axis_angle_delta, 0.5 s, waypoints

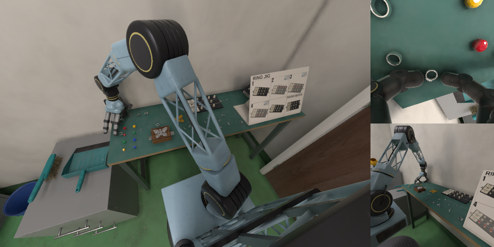R 678 385 4, -1 12 -99, -87 49 7, 27, tips 0 -26 156, 30 124 157, 0 24 160, -30 124 157. Camera 12 176 624, 60 -22 -77, -35 -94 0

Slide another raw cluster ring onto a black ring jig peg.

position: 0.0 0.0 -0.3; rotation: 0.16 0.96 0.22 0.2; gripper: 1.5; thumb: 0.0 0.4 0.2; index: 0.0 -0.1 0.1; middle: 0.0 -0.8 0.0; ring: 0.0 0.0 0.0
